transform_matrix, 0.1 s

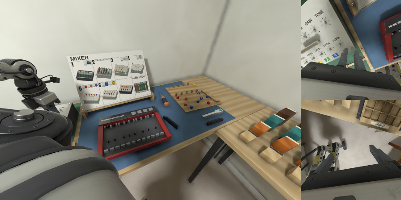R 294 -407 248, 0 0 -100, 0 -100 0, 110. L 75 573 138, 0 0 -100, 35 -94 0, 20. Base. Head 40 37. Camera 106 55 460, 61 51 -60, 64 -77 0
right matrix: 1.000 0.000 0.000 0.294 0.000 -1.000 0.000 -0.407 0.000 0.000 -1.000 0.248; gripper: 0.110
left matrix: 0.935 0.354 -0.001 0.075 0.354 -0.935 0.004 0.573 0.000 -0.004 -1.000 0.138; gripper: 0.020
base: 0.000 0.000 0.000
head: 0.699 0.650

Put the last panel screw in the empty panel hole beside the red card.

right matrix: 1.000 0.000 0.000 0.294 0.000 -1.000 0.000 -0.407 0.000 0.000 -1.000 0.247
left matrix: 0.937 0.350 -0.002 0.075 0.350 -0.937 -0.006 0.554 -0.004 0.004 -1.000 0.137
